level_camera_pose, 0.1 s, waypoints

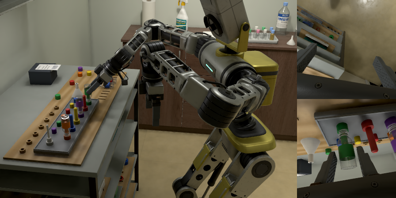R -245 639 1373, -70 72 -3, 4 0 -100, 40. L 18 547 995, 0 100 0, 18 0 -98, 110. Base. Camera 1607, 0 45 90, 100 -1 0
R439660593430572497504500400040 L505637499500600500518500402110 B500500500

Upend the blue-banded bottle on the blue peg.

R444651595430571497504500400040
